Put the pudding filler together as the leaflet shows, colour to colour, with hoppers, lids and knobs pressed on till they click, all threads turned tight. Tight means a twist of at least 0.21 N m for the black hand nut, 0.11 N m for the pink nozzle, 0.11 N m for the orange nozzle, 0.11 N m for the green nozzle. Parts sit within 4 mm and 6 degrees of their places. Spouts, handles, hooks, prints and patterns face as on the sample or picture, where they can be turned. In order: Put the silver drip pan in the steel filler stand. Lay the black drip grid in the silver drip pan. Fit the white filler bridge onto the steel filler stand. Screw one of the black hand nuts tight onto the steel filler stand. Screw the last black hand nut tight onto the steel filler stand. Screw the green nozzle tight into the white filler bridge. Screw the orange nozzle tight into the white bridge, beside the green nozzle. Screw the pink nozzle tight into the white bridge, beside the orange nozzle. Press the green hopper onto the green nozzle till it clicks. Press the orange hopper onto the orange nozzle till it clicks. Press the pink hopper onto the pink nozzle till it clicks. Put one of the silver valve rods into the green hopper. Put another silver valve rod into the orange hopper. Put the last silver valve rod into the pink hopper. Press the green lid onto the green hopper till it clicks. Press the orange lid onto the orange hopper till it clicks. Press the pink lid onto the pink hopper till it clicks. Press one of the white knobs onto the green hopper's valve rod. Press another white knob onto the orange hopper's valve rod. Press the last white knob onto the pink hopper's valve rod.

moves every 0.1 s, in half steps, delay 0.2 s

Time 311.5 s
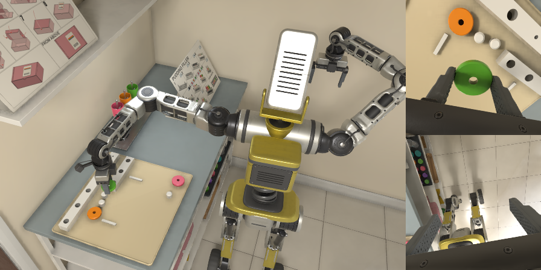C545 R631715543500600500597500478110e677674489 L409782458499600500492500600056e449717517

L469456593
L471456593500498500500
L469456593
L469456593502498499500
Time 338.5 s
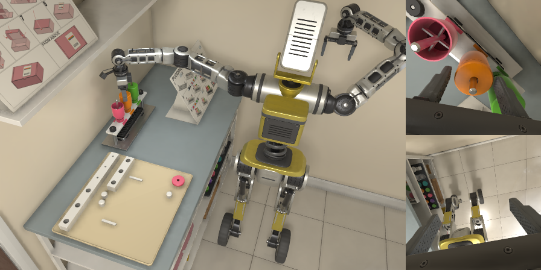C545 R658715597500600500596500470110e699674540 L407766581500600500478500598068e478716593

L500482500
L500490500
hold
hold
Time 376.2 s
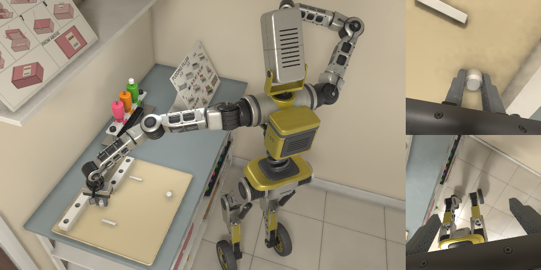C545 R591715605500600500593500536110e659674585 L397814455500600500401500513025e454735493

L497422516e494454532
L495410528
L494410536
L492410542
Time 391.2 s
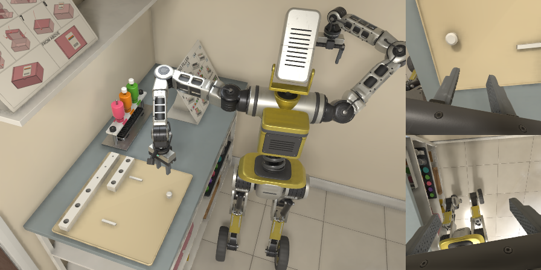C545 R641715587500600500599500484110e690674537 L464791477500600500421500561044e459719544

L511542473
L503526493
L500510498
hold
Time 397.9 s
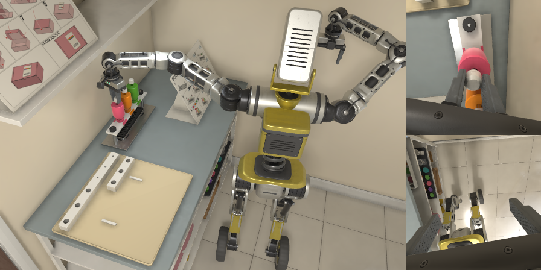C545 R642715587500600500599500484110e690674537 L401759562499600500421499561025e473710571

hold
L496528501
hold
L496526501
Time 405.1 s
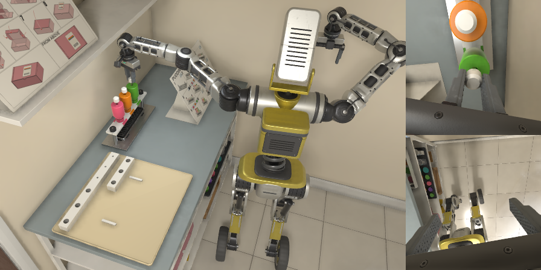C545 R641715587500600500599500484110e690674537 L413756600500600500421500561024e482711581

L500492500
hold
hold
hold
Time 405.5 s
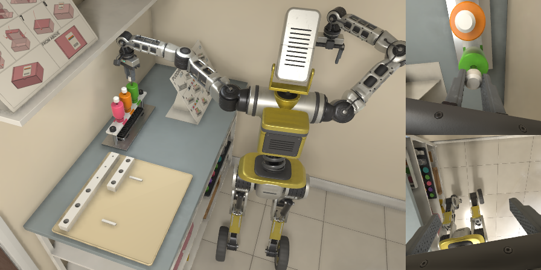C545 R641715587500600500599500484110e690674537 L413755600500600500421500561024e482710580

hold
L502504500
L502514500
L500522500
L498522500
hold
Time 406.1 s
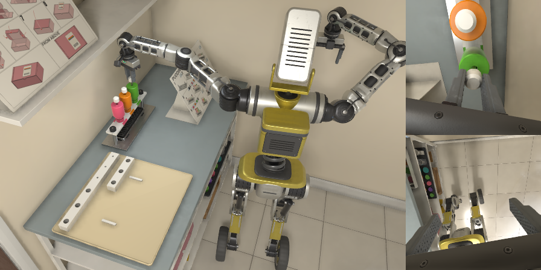C545 R641715587500600500599500484110e690674537 L413756600500600500421500561024e482711581

L500504500
hold
hold
L500500500500500500515
hold
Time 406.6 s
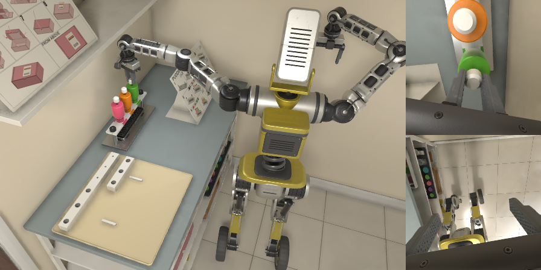C545 R641715587500600500599500484110e690674537 L413759600500600500421500561024e482712581

hold
hold
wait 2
L500496500
L500476500
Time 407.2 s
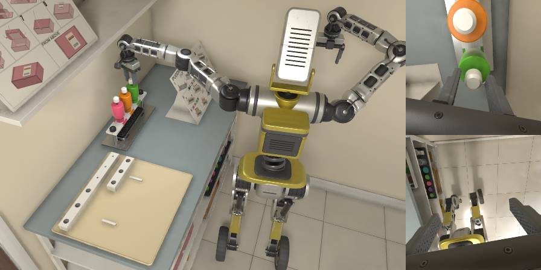C545 R641715587500600500599500484110e690674537 L413759600500600500421500561039e482712581

L501452494500500500520
L503440467
L505442436e513466503
L506464409e518476509
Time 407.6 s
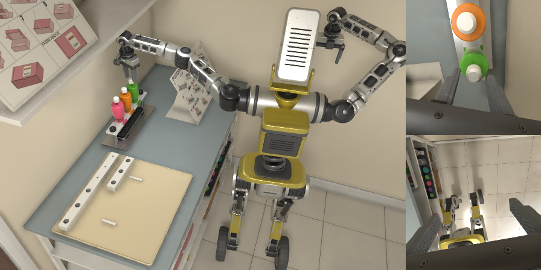C545 R641715587500600500599500484110e690674537 L413750597500600500421500561059e482708581

L509488394e517490511
L510500390e507500507
L508502390e495500497
L508502390e488496490
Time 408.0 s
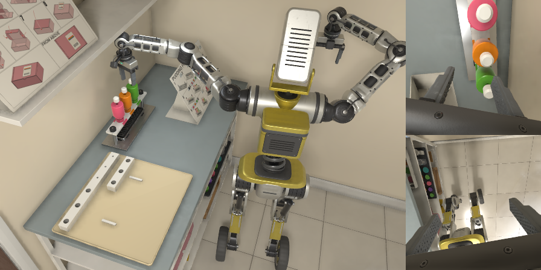C545 R641715587500600500599500484110e690674537 L415745576500600501421499561059e486705582

L509502396
L508500419
L503500444
L501500473
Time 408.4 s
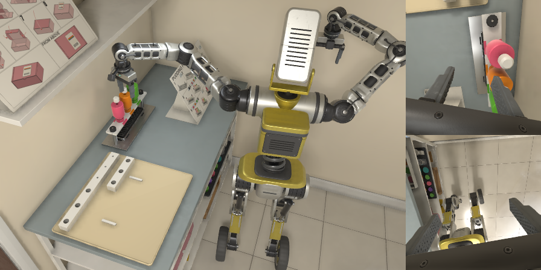C545 R641715587500600500599500484110e690674537 L417745554499600501421499561059e483704580

L500500492
hold
hold
L511500483
L524498467
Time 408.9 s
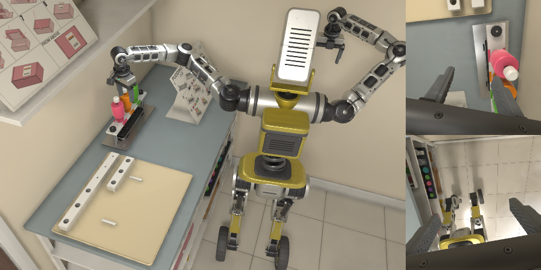C545 R641715587500600500599500484110e690674537 L417745551500600500421500561059e482704579

L538496447
L549494431
L554494424
L556494423
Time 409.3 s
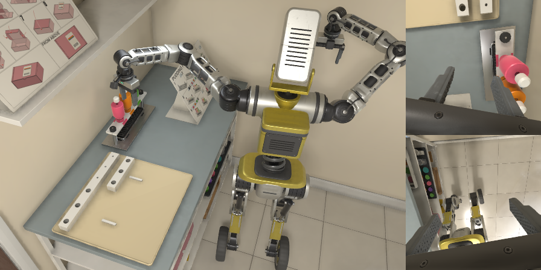C545 R641715587500600500599500484110e690674537 L425745540499600500421499561059e483704580

L554494424e494488489
L551494430
L540496447500500498500
L525498464
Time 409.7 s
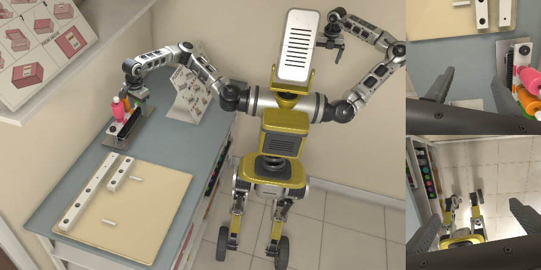C545 R641715587500600500599500484110e690674537 L435743525499600500421499561059e482702579

L510500481
hold
L500500500
hold
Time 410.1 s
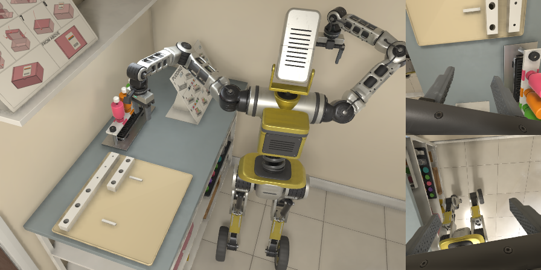C545 R641715587500600500599500484110e690674537 L440743518500600500421500561059e480702576

hold
hold
hold
hold
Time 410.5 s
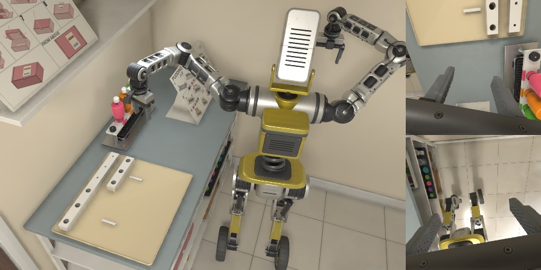C545 R641715587500600500599500484110e690674537 L440743518500600500421500561059e480702576

hold
hold
hold
hold
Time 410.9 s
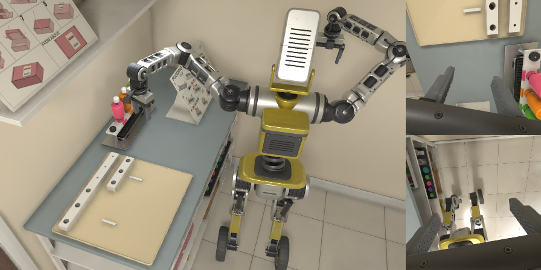C545 R641715587500600500599500484110e690674537 L440743518500600500421500561059e480702576

done
